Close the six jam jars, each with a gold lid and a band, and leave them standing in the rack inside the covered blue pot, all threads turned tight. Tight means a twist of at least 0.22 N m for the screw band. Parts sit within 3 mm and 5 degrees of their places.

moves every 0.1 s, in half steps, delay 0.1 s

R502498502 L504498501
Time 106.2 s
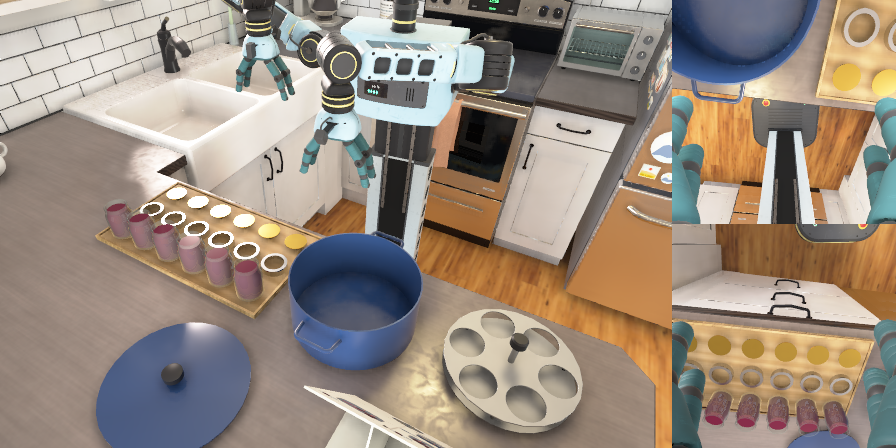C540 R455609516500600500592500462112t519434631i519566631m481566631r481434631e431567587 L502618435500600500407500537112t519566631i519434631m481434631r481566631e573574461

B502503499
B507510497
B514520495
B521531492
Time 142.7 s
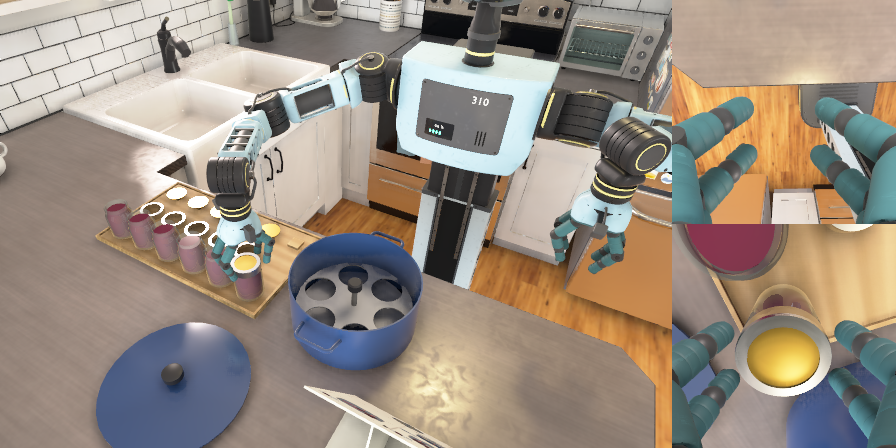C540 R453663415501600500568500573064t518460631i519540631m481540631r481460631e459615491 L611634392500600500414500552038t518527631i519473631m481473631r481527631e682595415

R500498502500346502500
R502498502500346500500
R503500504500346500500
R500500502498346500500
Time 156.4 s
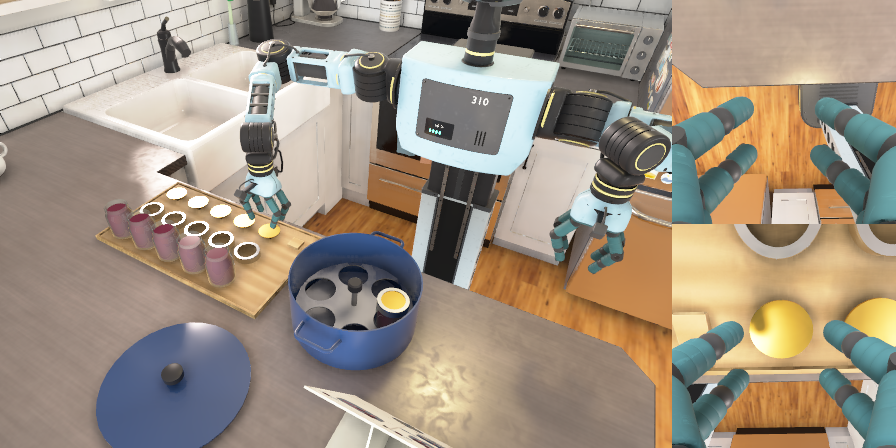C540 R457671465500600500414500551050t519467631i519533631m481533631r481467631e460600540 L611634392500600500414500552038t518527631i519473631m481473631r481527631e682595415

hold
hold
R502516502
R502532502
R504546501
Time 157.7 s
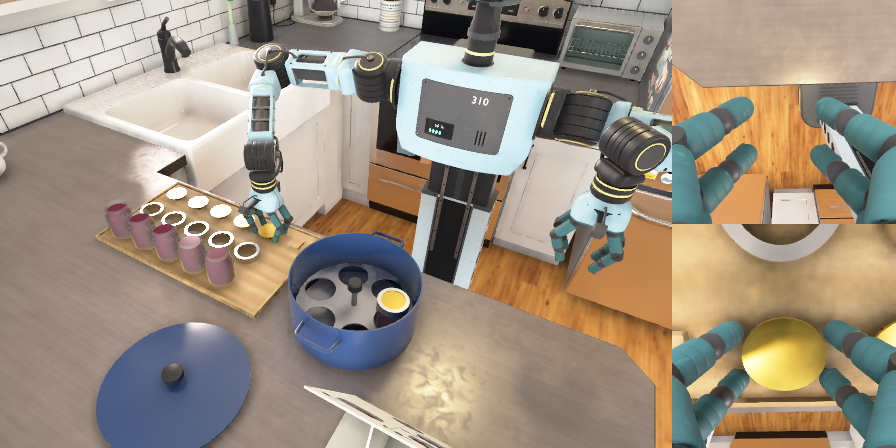C540 R457683465500600500414500550049t519467631i519533631m481533631r481467631e459602537 L611634392500600500414500552038t518527631i519473631m481473631r481527631e682595415

Rt500505500i500495500
Rt500499500i500499500m500500501r500501500
Rt500501500i500498500m500499500r500501500
hold
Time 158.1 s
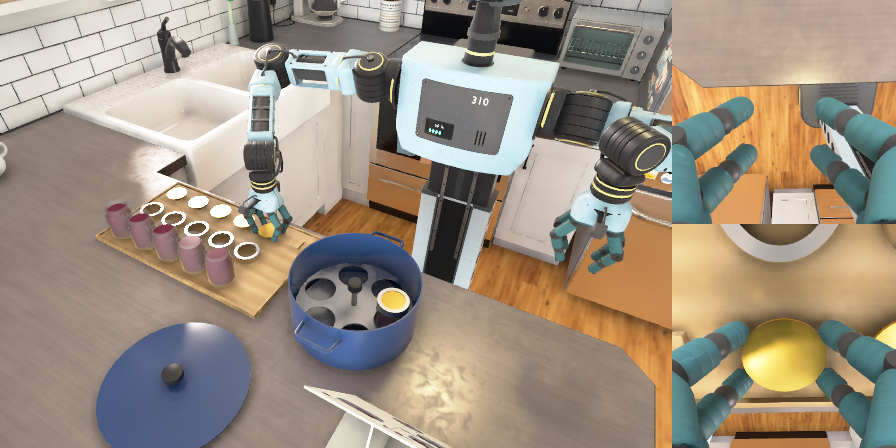C540 R457683465500600500414500550044t519470631i519530631m481531631r481470631e459602537 L611634392500600500414500552038t518527631i519473631m481473631r481527631e682595415

hold
R500484500
R497470496
R491452481
R480438463
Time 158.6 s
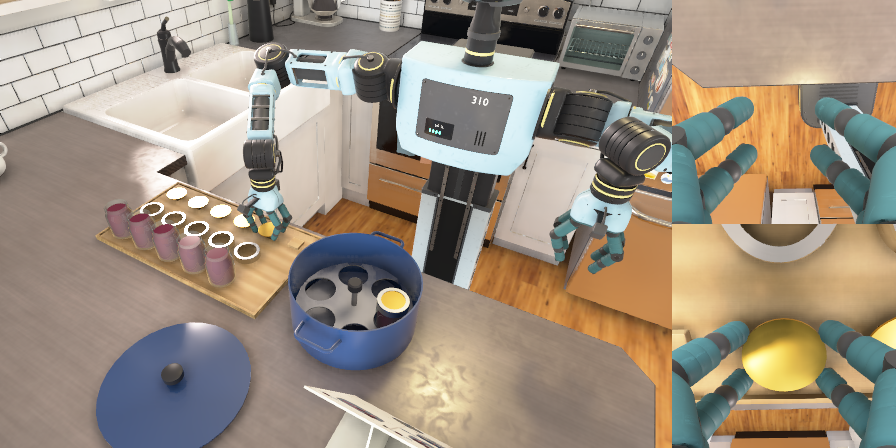C540 R457680465500600500414500550044t519470631i519530631m481530631r481470631e459602538 L611634392500600500414500552038t518527631i519473631m481473631r481527631e682595415

R469428442
R458422425
R455420414e478502420
R450420408e481498412
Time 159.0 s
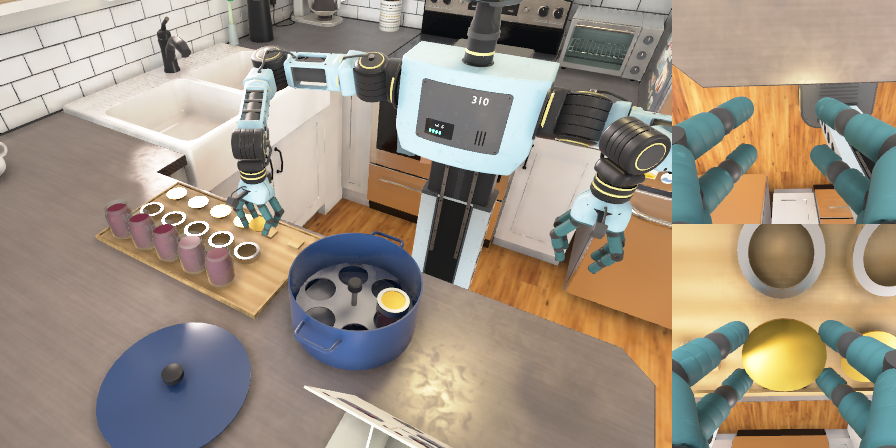C540 R451668455500600500414500550044t519470631i519530631m481530631r481470631e457603529 L611634392500600500414500552038t518527631i519473631m481473631r481527631e682595415

R447428405e483492401
R447440401e490498394
R447454401e495496389
R449466403
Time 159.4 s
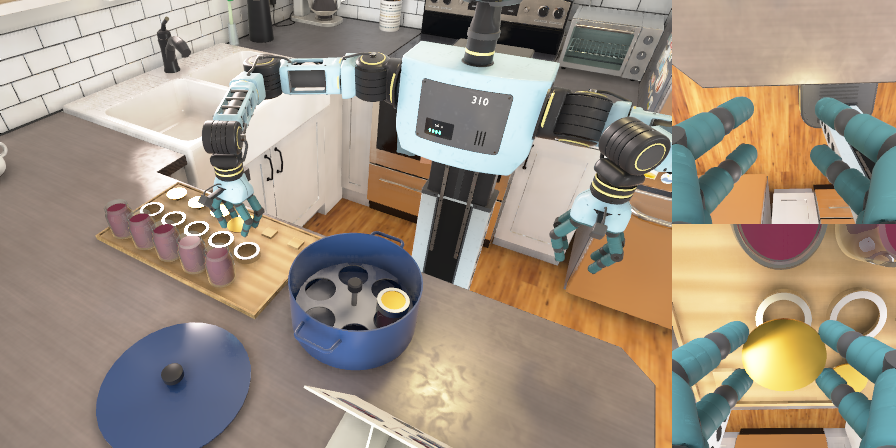C540 R443658441501600500414501551044t519470631i519530631m481530631r481470631e455602517 L611634392500600500414500552038t518527631i519473631m481473631r481527631e682595415

R457476419
R467484440
R481490467i500498499
hold
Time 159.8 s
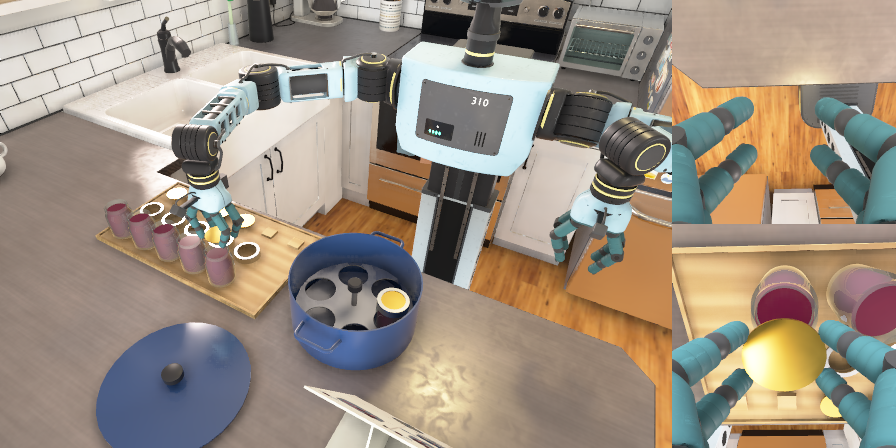C540 R435653426501600500414501551044t519470631i519530631m481530631r481470631e456601499 L611634392500600500414500552038t518527631i519473631m481473631r481527631e682595415

hold
hold
hold
hold
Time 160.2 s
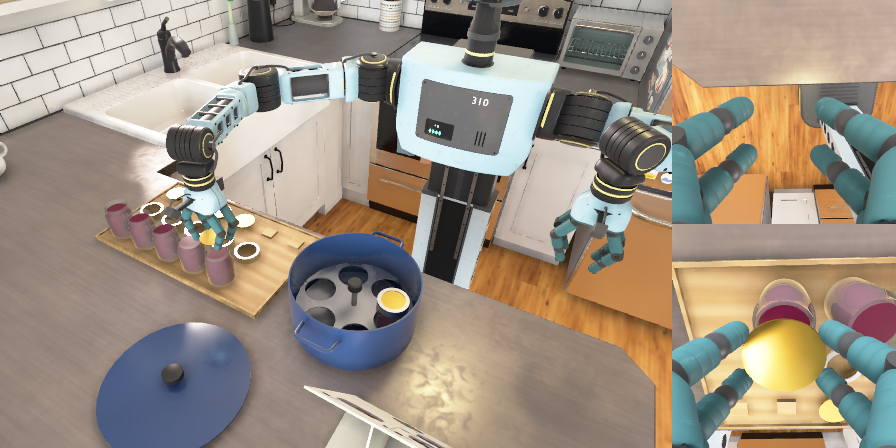C540 R434653425500600500414500550043t519470631i519530631m481530631r481470631e456601499 L611634392500600500414500552038t518527631i519473631m481473631r481527631e682595415

hold
R500516502
R500532502
R502544502
R502544502
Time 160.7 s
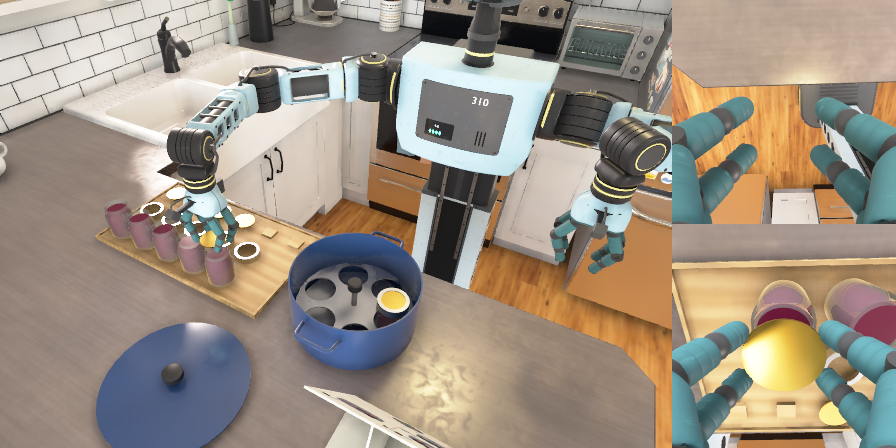C540 R434656425500600500414500550043t519470631i519530631m481530631r481470631e456603499 L611634392500600500414500552038t518527631i519473631m481473631r481527631e682595415

R502538502
R502530502t500501500i500499500
R502520502t500501500m500499500r500501500
Rt500499500i500501500m500501500r500499500
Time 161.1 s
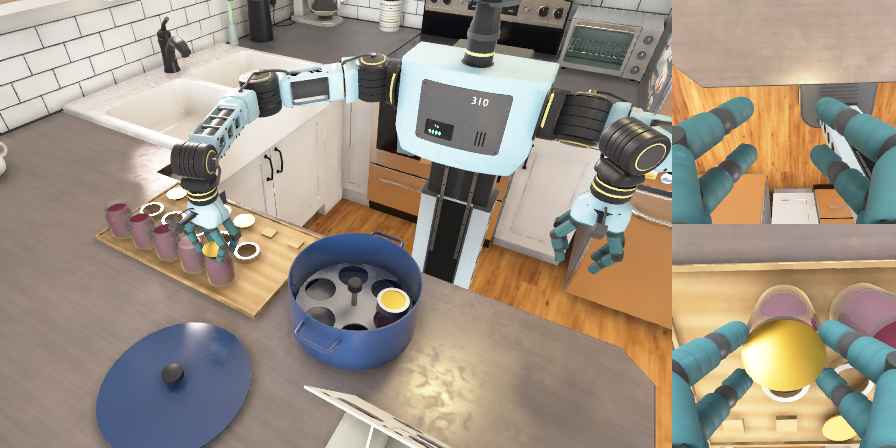C540 R434662425500600500414500550044t519470631i519530631m481530631r481470631e456604499 L611634392500600500414500552038t518527631i519473631m481473631r481527631e682595415

R500502502t500496500i500503500m500504500r500496500
Rt500494500i500506500m500506500r500494500
Rt500493500i500506500m500506500r500494500
Rt500496500
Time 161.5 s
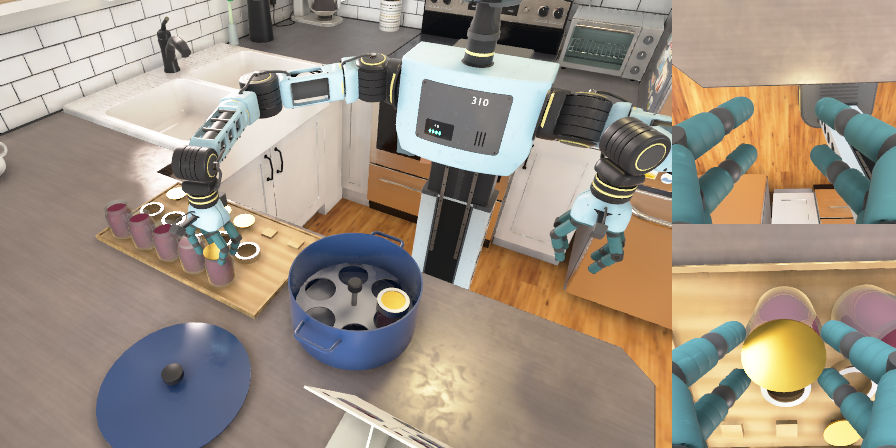C540 R434664425500600500414500550051t519466631i519533631m481534631r481466631e456605499 L611634392500600500414500552038t518527631i519473631m481473631r481527631e682595415

hold
hold
hold
R502484502
R503472506
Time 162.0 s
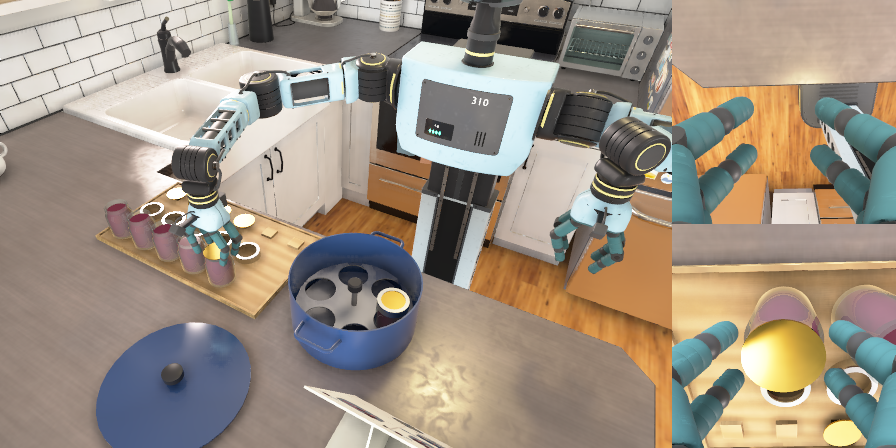C540 R434663425500600500414500550057t519463631i519537631m481537631r481463631e456605499 L611634392500600500414500552038t518527631i519473631m481473631r481527631e682595415

R514464524
R525468547
R541480573
R550498590
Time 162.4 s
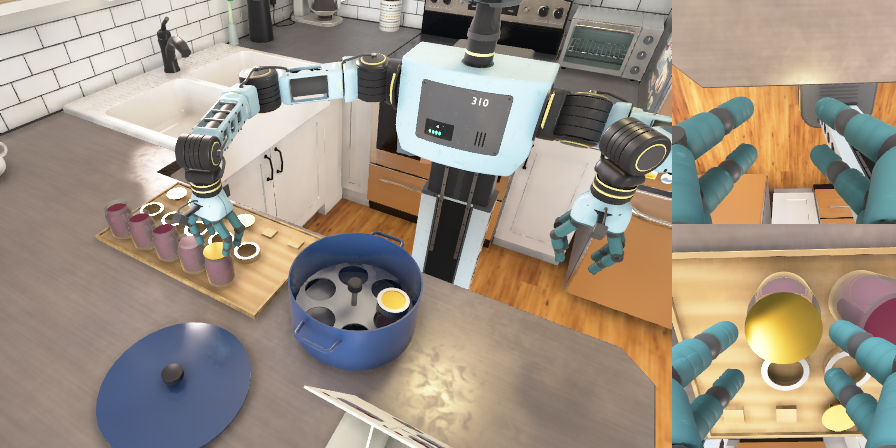C540 R437658429499600499414500550057t519463631i519537631m481537631r481463631e455603502 L611634392500600500414500552038t518527631i519473631m481473631r481527631e682595415

R548524588
R542546577
R530554552
R519550533
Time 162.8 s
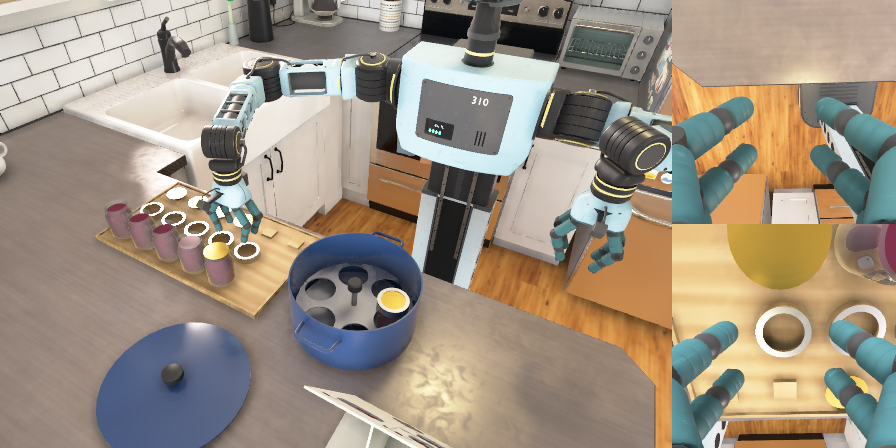C540 R444662442499600499414500550057t519463631i519537631m481537631r481463631e455603517 L611634392500600500414500551038t518527631i519473631m481473631r481527631e682595415

R511532519
hold
hold
hold
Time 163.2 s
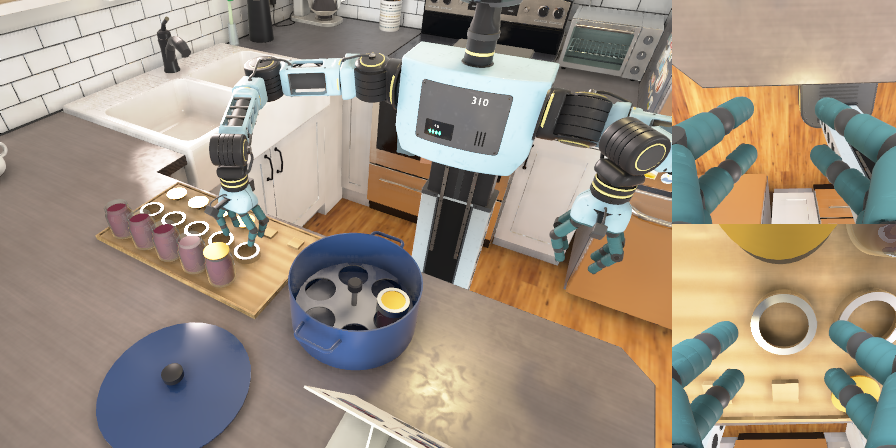C540 R446668445500600500414500550057t519463631i519537631m481537631r481463631e455604521 L611634392500600500414500552038t518527631i519473631m481473631r481527631e682595415

hold
hold
R502518500
R502536502
R502558502
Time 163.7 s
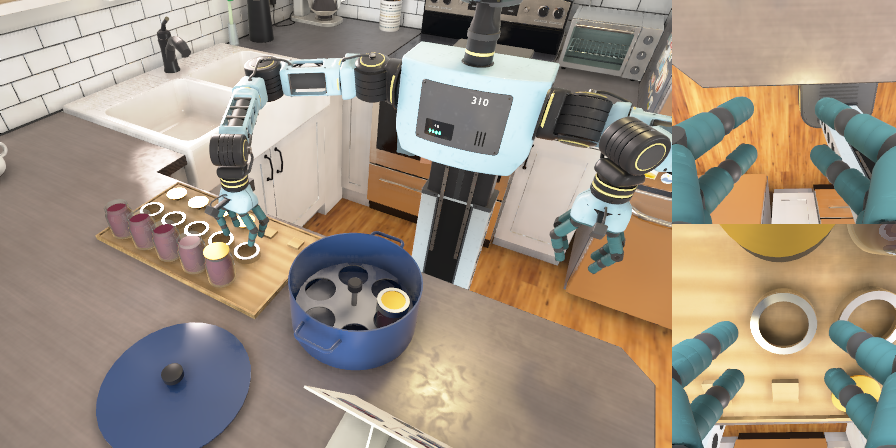C540 R446669445500600500414500550057t519463631i519537631m481537631r481463631e455605520 L611634392500600500414500552038t518527631i519473631m481473631r481527631e682595415

R500570502
R500566502
R500552502
R502532502
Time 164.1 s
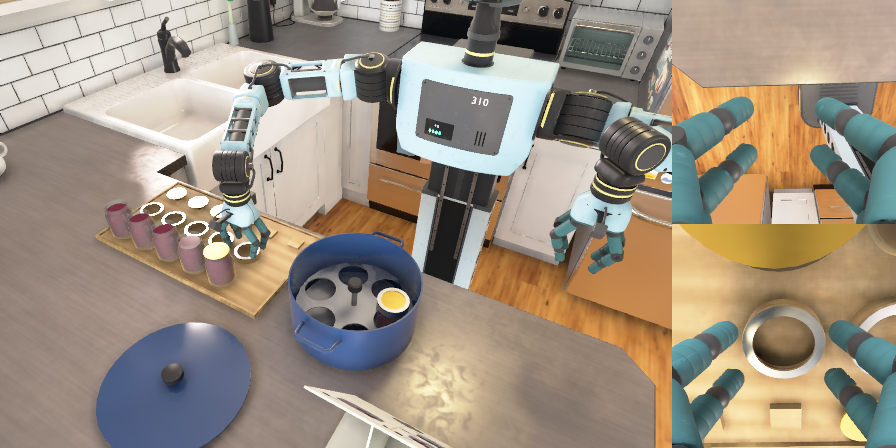C540 R446680445500600500414500550057t519463631i519537631m481537631r481463631e455607519 L611634392500600500414500552038t518527631i519473631m481473631r481527631e682595415

R503516504500500500500
hold
Rt500505500i500495500m500495500r500505500
hold
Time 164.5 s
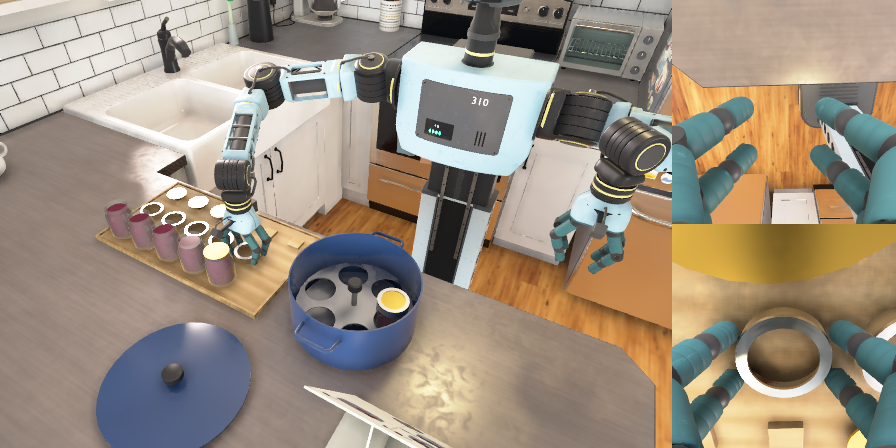C540 R446683445500600500414500550057t519463631i519537631m481537631r481463631e455608518 L611634392500600500414500552038t518527631i519473631m481473631r481527631e682595415

Rt500505500i500495500m500495500r500505500
Rt500501500i500498500m500498500r500501500
Rt500506499i500490499m500490499r500510499
Rt500512497i500480496m500480496r500519496
Rt500516496i500475494m500475494r500525494
hold
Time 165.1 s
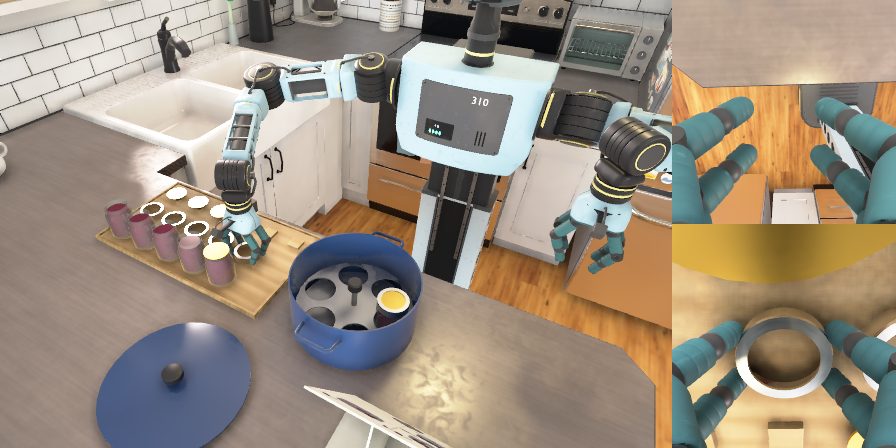C540 R446683445500600500414500550049t519467631i519533631m481533631r481467631e455608518 L611634392500600500414500552038t518527631i519473631m481473631r481527631e682595415

hold
R500484502
R500464502500498500500
R500438500500494500500
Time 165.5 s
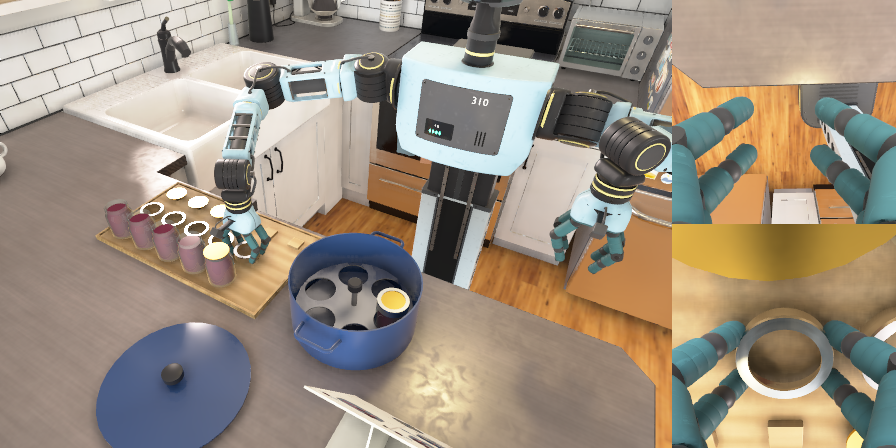C540 R446682445500600500414500550048t519469630i519532631m481533631r481468631e455608519 L611634392500600500414500552038t518527631i519473631m481473631r481527631e682595415

R500416500500484500500
R499404496500454500500
R497402492500422500500e497474496
R491412483500398500500
